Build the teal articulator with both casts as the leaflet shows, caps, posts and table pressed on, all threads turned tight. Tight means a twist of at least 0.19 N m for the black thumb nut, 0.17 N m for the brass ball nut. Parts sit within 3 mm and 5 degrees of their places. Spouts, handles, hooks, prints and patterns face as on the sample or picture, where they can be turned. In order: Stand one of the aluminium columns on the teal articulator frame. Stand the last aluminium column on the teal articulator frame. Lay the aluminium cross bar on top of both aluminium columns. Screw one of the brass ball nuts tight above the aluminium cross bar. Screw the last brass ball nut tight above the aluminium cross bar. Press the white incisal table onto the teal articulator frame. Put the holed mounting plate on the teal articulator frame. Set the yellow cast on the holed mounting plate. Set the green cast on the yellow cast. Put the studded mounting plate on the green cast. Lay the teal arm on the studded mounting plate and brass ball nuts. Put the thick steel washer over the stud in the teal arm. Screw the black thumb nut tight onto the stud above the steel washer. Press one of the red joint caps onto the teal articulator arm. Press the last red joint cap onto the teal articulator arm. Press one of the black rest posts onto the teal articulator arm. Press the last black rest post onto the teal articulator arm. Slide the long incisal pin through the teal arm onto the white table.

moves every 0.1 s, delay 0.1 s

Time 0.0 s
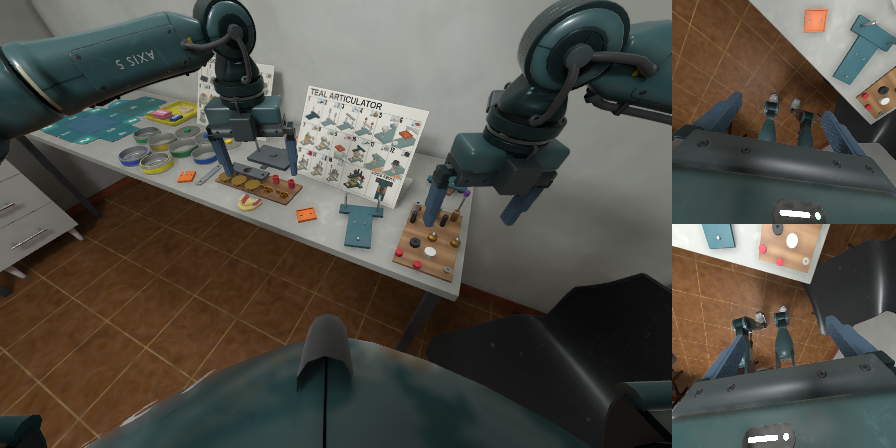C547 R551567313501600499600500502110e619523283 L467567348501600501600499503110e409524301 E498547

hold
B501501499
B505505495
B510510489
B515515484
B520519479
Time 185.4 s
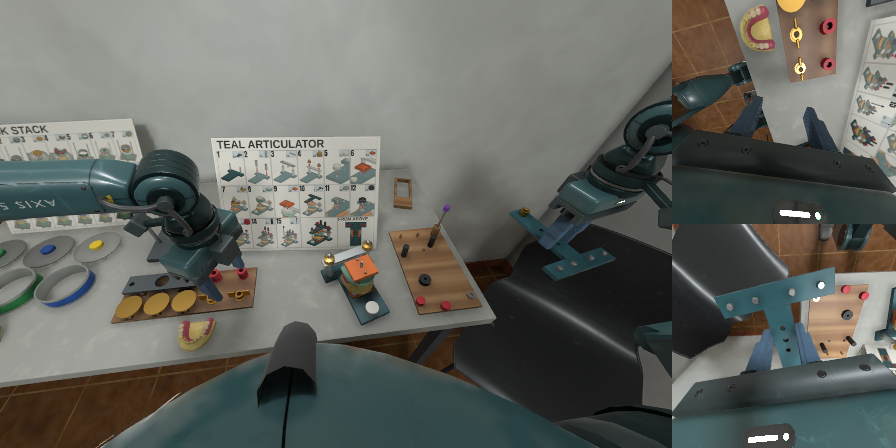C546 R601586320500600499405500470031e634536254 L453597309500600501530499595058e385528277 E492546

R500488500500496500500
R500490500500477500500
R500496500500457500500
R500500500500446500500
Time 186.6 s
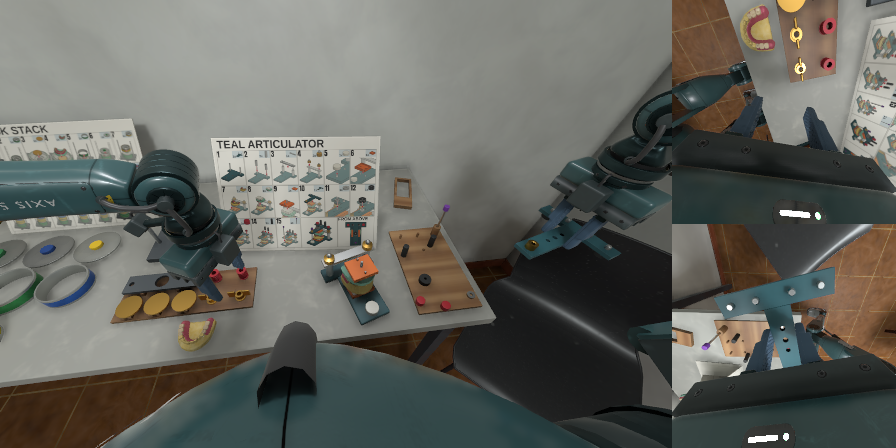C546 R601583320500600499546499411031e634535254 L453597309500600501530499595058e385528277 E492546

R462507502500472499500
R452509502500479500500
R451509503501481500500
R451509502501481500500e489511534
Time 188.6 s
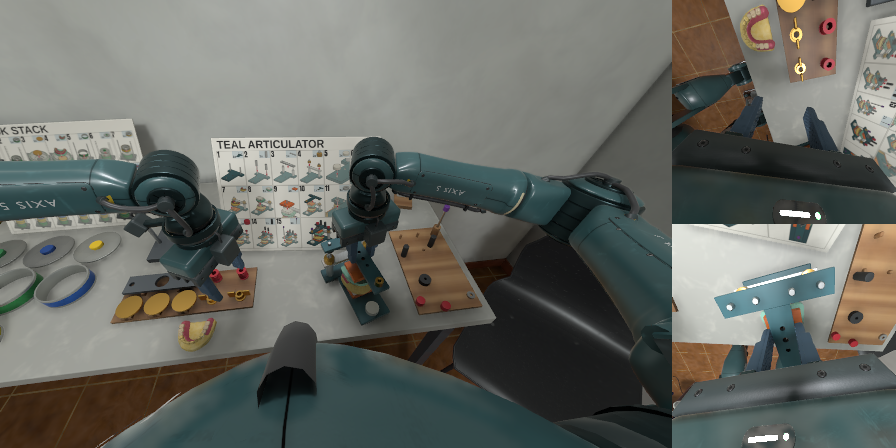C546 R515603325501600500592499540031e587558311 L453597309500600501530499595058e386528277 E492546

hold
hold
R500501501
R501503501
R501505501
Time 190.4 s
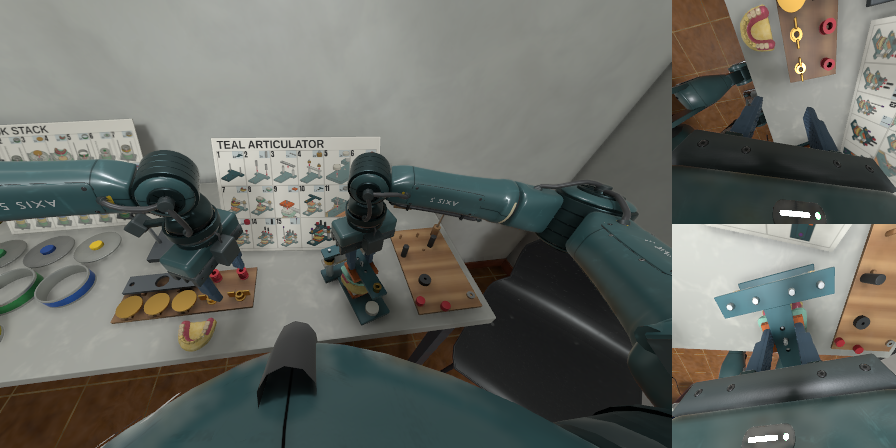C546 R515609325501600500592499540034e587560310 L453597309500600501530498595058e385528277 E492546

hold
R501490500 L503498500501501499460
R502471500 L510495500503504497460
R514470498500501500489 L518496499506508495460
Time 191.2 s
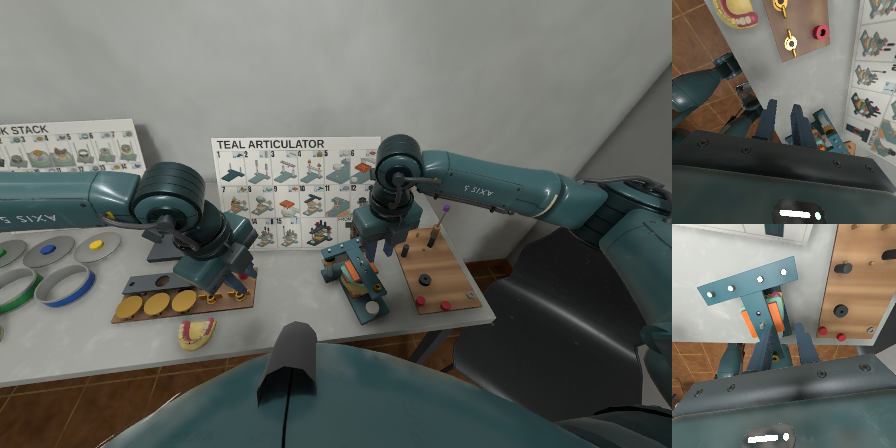C546 R527602324501600501594499535030e598556305 L464598308512599512543484589016e386530279 E492546

R554517494499506500500 L532511497511513490500
R554517494500506500500 L533511497510514490500e508513508
R555518494500507500500 L533510497510514490500
R555518493500507500500 L533510497511513490500
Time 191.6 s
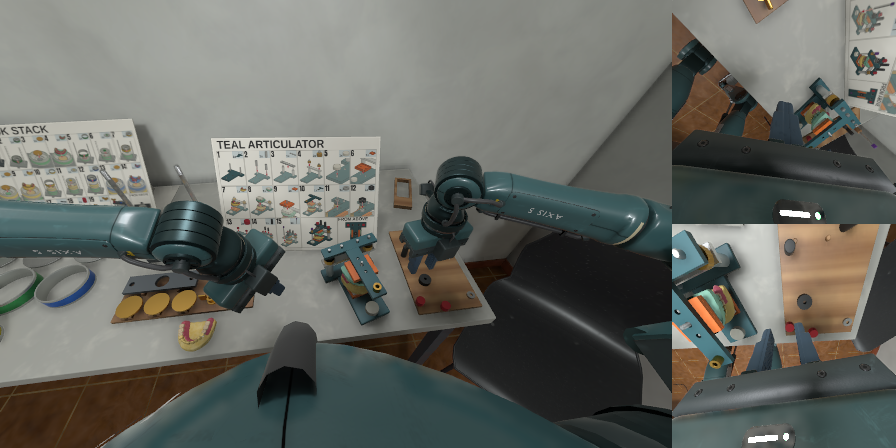C546 R549609321500600500596500526030e617554289 L477602308529593523555464575000e389536282 E492546

R554517493500506500500 L532510496511513490500
R551517494500506500500 L533510496511513491500
R546519495499506500500 L533510496511513491500
R533521496499504499500 L533510496510513490500
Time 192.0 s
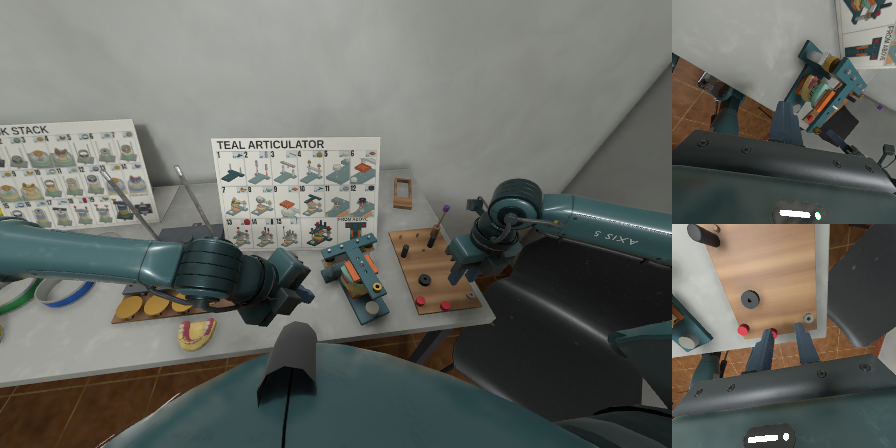C546 R572617318500600500599500517030e629548271 L491607306546584530562446557000e392545285 E492546

R516523499 L532509496510514490500
R503520500 L530510497510513491500e510522503
L526513497509511492500e510522502
L518518497506507494500e508522499
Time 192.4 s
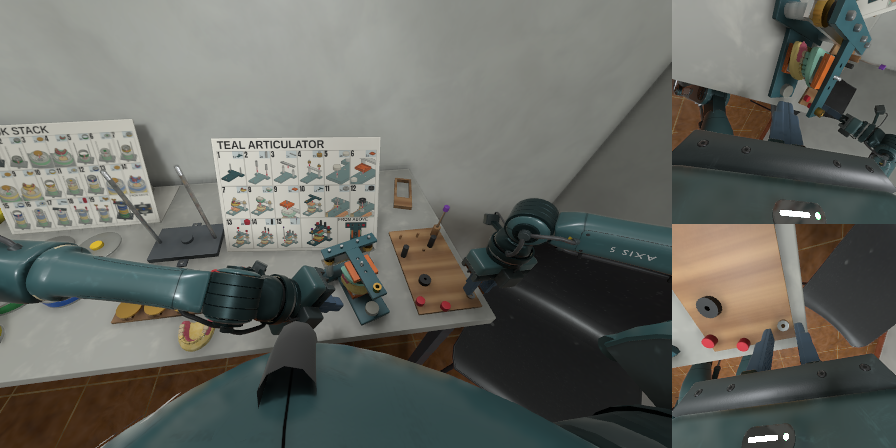C546 R580626317500600499599500514030e630547267 L505611304562572531563431535000e397555286 E492546

R500499500 L509524498503504497500
L502521499
L500512500
hold
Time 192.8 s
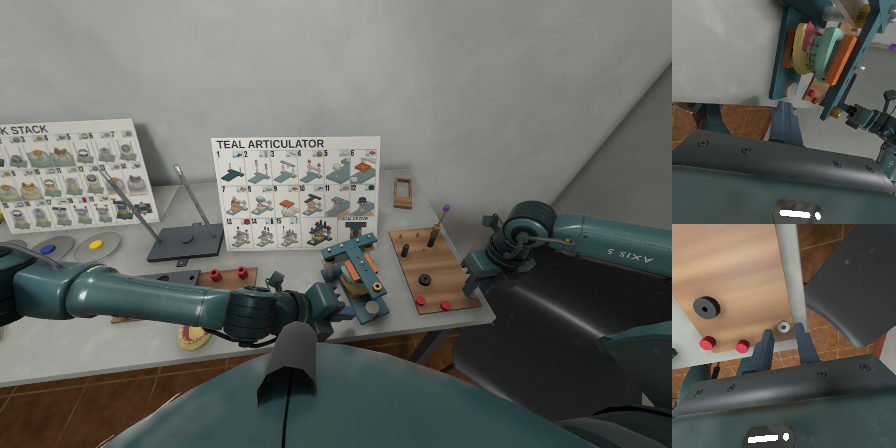C546 R580626317500600499599500514030e630547267 L510619304568567530561425526000e399563285 E492546

hold
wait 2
R500505501
R499511501
R499512500
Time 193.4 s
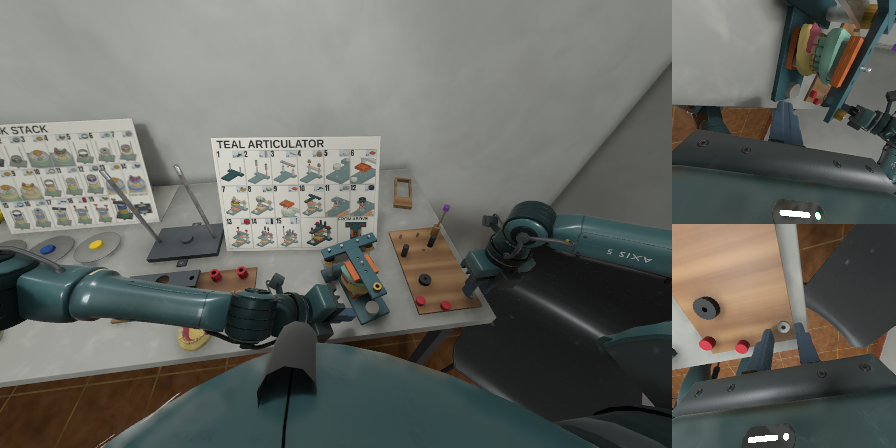C546 R580627317500600499599500514030e630548267 L510620304568567530561425526000e399563285 E492546

R500509499
hold
hold
hold
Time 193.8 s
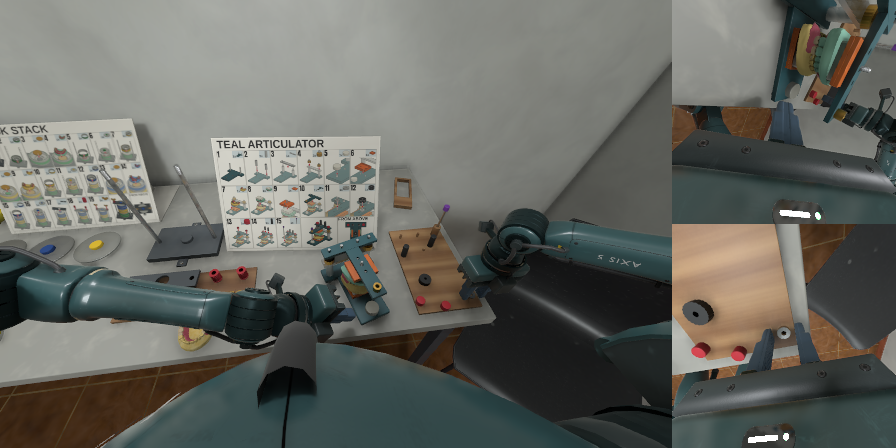C546 R580630317500600499599500513030e629549268 L510620304568567530561426526000e399563285 E492546

R500500501501500500470
hold
hold
hold
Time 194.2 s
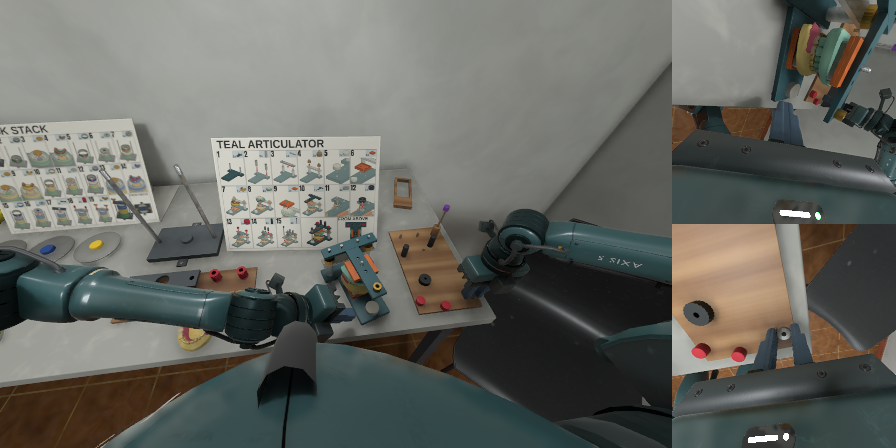C546 R580630318500600500599500514016e630549268 L510620304568567530561426526000e399563285 E492546

hold
hold
R499489500 L503502501
R497468500 L508506504
R486459501500496500500 L513509505
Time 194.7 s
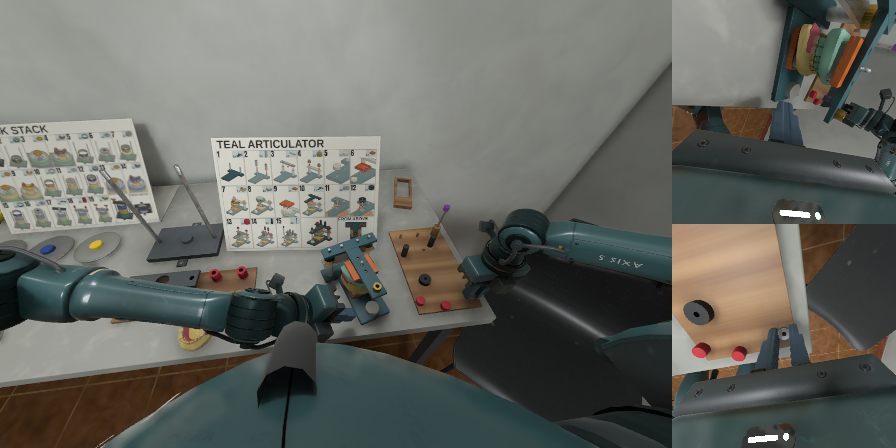C546 R580629317500600500599500514015e630549268 L510620304568567530561426526000e400564285 E492546

R468468502499491500500 L514511505
R452479504499487500500 L512511505
R445483505500486500500e479515540 L509510505
R444484505500485500500 L506508503
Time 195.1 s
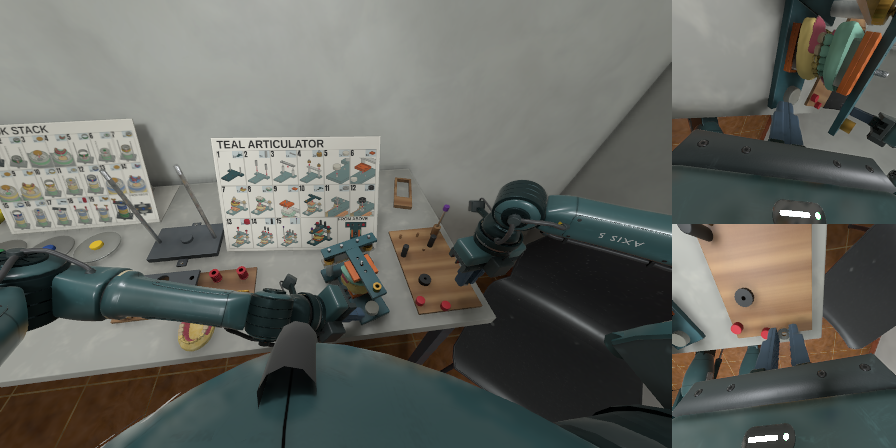C546 R568615318500600499597500524015e627550274 L515624306568567530561426526000e405567287 E492546

R445484504500485500500 L503507501
R445485504500485501500 L501505500e500509495
R446485504500486501500 Le499506496
R446485504500486500500
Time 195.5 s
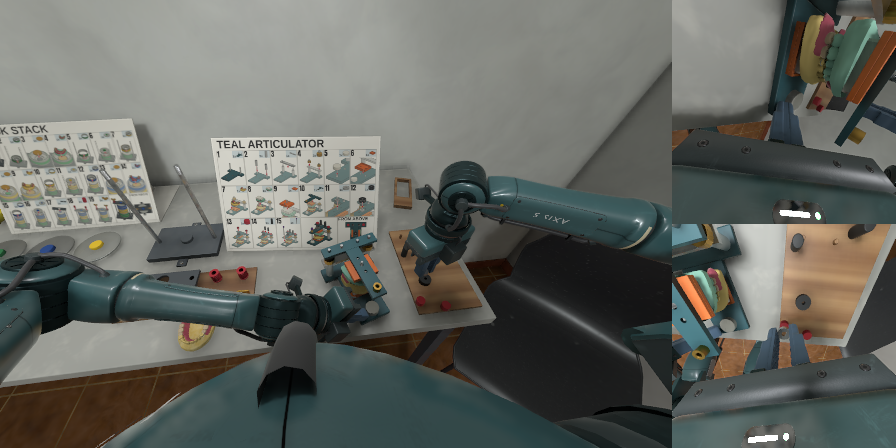C546 R545609320500600500589500545015e614555292 L517627307568567530561425526000e407570287 E492546

R445485505500485500500
R450489505500486500500
R459495503500489500500
R473499502500493501500
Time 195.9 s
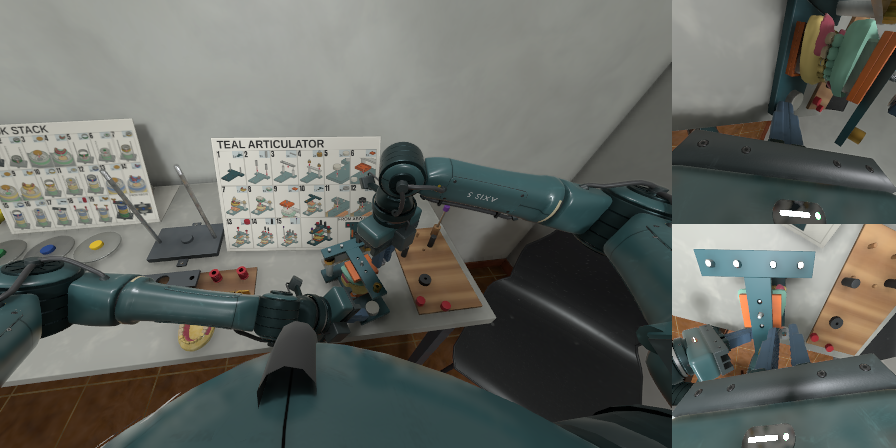C546 R523603323501600500578500562015e595557307 L517627307568566530561425526000e407571286 E492546

R488500501
hold
hold
R500502501
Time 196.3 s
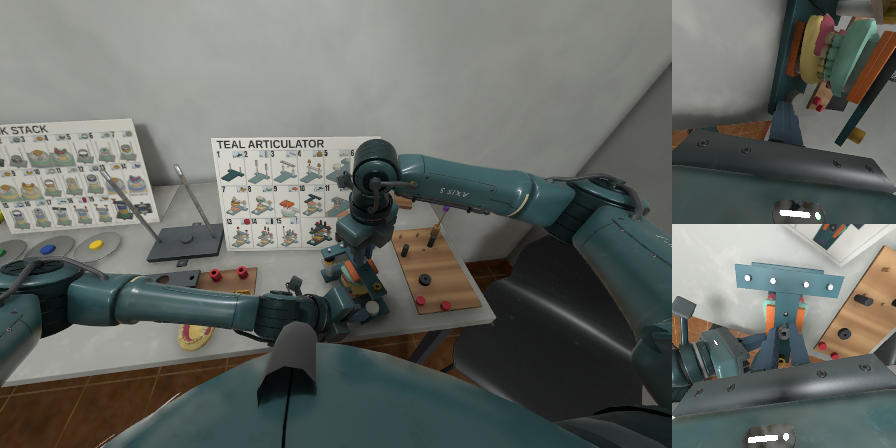C546 R516603323500600500574500567015e589558310 L517627307568566530561425526000e407571286 E492546

R500505502
R500506501
R500506500
R500505500
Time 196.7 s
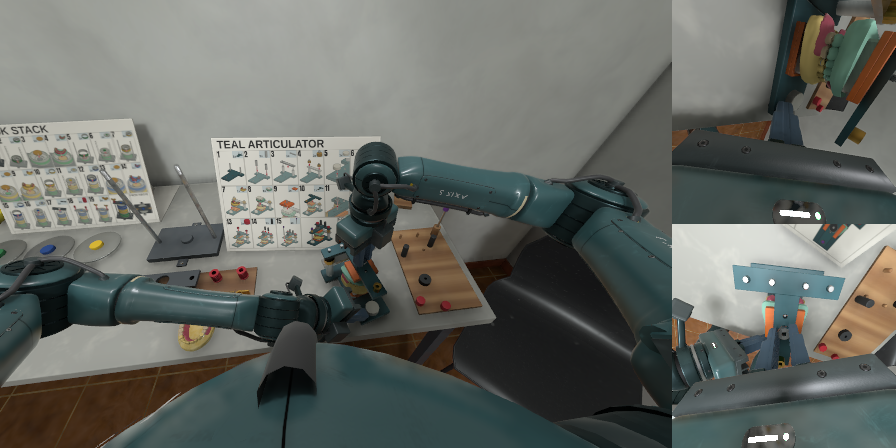C546 R516604323500600500574500567015e589558310 L517627307568566530561425526000e407571286 E492546

R500505500
R500506500
R501506500
hold
